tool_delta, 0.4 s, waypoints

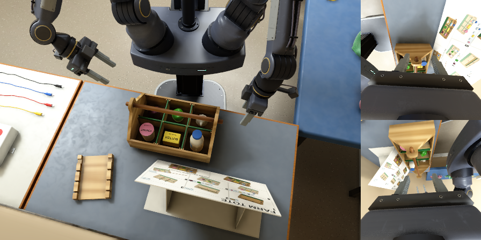R -264 785 556, 69 71 -16, 22 0 97, 60. L 184 839 422, -23 96 -13, -22 -18 -96, 60. Base. Camera 1892, -3 90 43, 100 3 0

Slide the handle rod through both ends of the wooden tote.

R500500500500500499500 L503502492500500500500 B499500500
